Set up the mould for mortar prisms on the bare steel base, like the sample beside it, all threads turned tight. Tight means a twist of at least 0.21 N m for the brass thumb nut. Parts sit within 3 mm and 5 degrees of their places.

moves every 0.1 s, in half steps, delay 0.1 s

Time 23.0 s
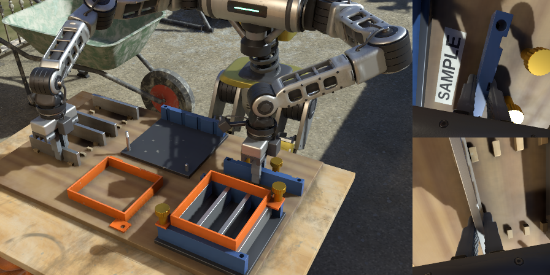C535 R404695504500600500549500587010e425621571 L529695481500600500546500589016e596617493

L468440506
L442432515e454464498
L419446524e426470496
L404464529498502501500e411484497
L399478531e404492501
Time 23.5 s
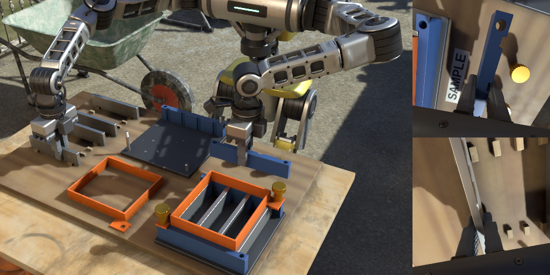C535 R404695504500600500549500587010e425621571 L518683484500600500545500589016e587611493

L396476530500502500500e403492508
L398476529500502500500e403496515
L399476531e403500521
L400478531498502501500e406500529
L398476529e405500537
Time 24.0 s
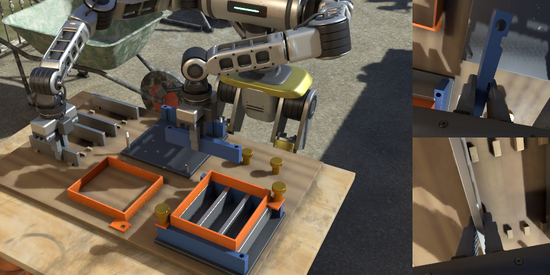C535 R404695504500600500549500587010e425621571 L490678493501600500547499588016e561610496

L400476529500502500500e404504546
L408480528500502500500e408508551
L435494520e436512541
L463506510498502501500e462514525
L485504501e487504511
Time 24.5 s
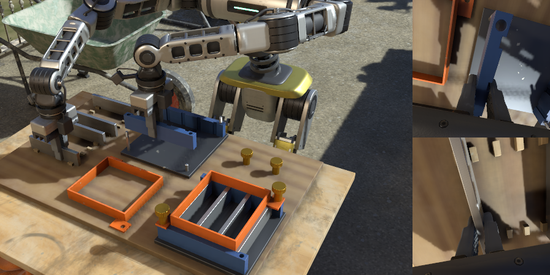C535 R404695504500600500549500587010e425621571 L465674501501600501548499588016e537612508

hold
hold
hold
hold
hold
L502500499
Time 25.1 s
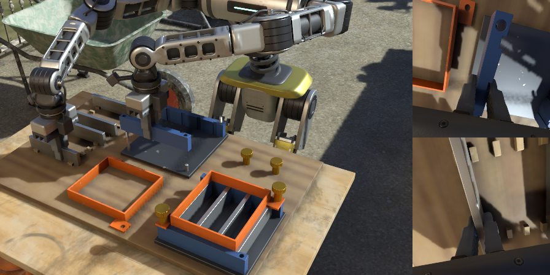C535 R404695504500600500549500587010e425621571 L463676501500600500549500587016e535613509

L502504499
L502508499
L500508500
hold
hold
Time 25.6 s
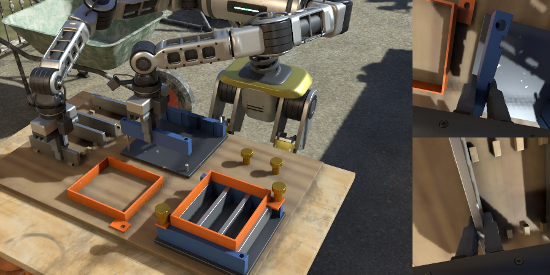C535 R404695504500600500549500587010e425621571 L464679501500600500549500587016e535615509

hold
L501498502
L501504502
L500508500
L500506500
L501506502
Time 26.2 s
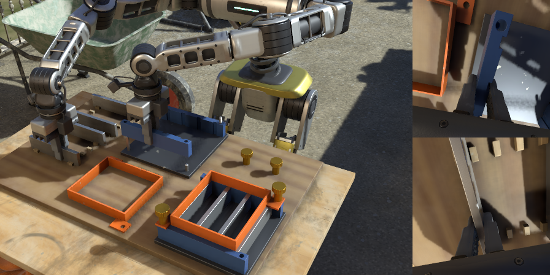C535 R404695504500600500549500587010e425621571 L464680501500600500549500587016e535616509

L501504502
L500500500
hold
hold
L502504499
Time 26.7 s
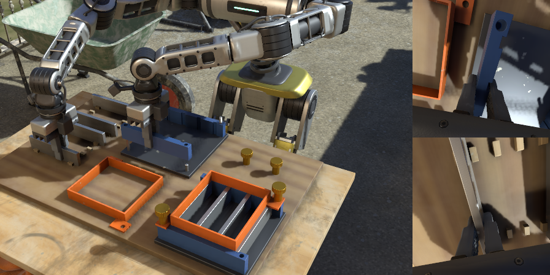C535 R404695504500600500549500587010e425621571 L463682501500600500549500587016e534617509

L502516499
L501522502
L501522502
L500522500
L499520498
